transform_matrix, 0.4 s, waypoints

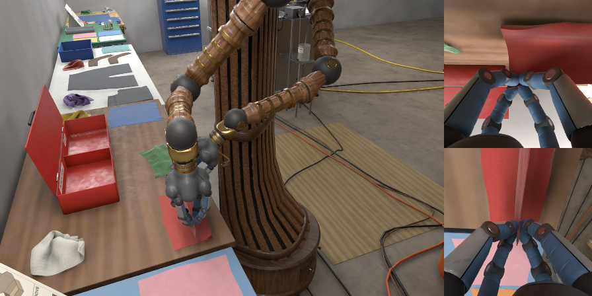R 15 -718 934, 1 2 -100, 99 11 1, 2, tips 0 -11 181, 13 2 183, 2 11 181, -12 -3 182. L -142 -561 934, -53 -59 -61, 81 -15 -57, 6, tips 0 14 176, 11 1 174, -1 -12 174, -11 0 174. Base. Camera 443 -1317 1599, -41 76 -51, 89 45 -3
right matrix: -0.106 0.994 0.010 0.015 0.994 0.106 0.017 -0.718 0.016 0.012 -1.000 0.934; gripper: 0.002; thumb: 0.000 -0.011 0.181; index: 0.013 0.002 0.183; middle: 0.002 0.011 0.181; ring: -0.012 -0.003 0.182
left matrix: -0.245 0.811 -0.532 -0.142 0.794 -0.147 -0.590 -0.561 -0.557 -0.566 -0.608 0.934; gripper: 0.006; thumb: 0.000 0.014 0.176; index: 0.011 0.001 0.174; middle: -0.001 -0.012 0.174; ring: -0.011 0.000 0.174
base: 0.000 0.000 0.000

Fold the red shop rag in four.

right matrix: -0.080 0.995 0.063 -0.001 0.995 0.076 0.064 -0.736 0.059 0.067 -0.996 0.909; gripper: 0.000; thumb: 0.000 0.006 0.171; index: -0.014 0.000 0.167; middle: 0.000 -0.013 0.166; ring: 0.013 0.000 0.166
left matrix: -0.207 0.853 -0.479 -0.159 0.835 -0.101 -0.540 -0.579 -0.509 -0.512 -0.692 0.914; gripper: 0.000; thumb: 0.000 0.008 0.172; index: 0.002 0.000 0.169; middle: 0.000 -0.003 0.169; ring: -0.003 0.000 0.170
